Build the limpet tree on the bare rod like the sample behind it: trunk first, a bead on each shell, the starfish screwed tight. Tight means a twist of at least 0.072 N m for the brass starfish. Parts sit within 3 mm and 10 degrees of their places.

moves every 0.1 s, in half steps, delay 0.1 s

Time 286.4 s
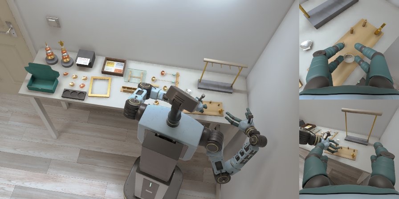C557 R656833442477534591597500524112t519434631i519566631m481566631r481434631e633877365 L618884487562564546560499420023t519520631i519481631m481479631r481521631e513858490

L496500497539520445500r500492497e408584439
L494510499538518444500e411584425
L493522496535516446500r500491497e418580410
L491530496529512455500m500509497e434568412
L489534494523508468500e454552422
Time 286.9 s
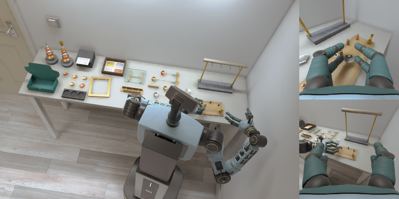C557 R656833442477534591597500524112t519434631i519566631m481566631r481434631e633877365 L618885487582529549551498414023t519520631i519480631m481479631r481521631e500870480

L491528496514506480500e472534446
L493520496r500490498e486518469
L496510499m500510498
hold
Lr500489497
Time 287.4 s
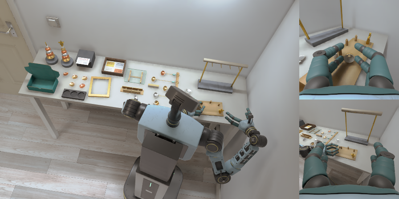C557 R656833442478534591597500524112t519434631i519566631m481566631r481434631e633877365 L617889487587516547548500412023t519520631i519480631m481479631r481521631e494877470

Lm500510497
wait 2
L498506500m500511497
L496512499r500488496e499510484
L495514497e495514475
L491512496m500511496e491514472
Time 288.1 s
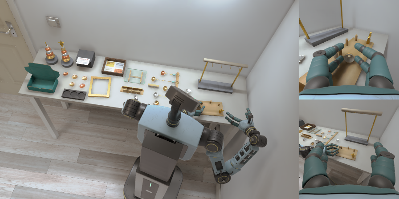C557 R656833442478534591597500524112t519434631i519566631m481566631r481434631e633877365 L618890487587516547548500412023t519520631i519480631m481479632r481521631e494878468

L487508493e489512473
L485504493e487510475
L484502491r500488496e487510475
L484502491500498500500m500512496e487510475
L484504491e485510475
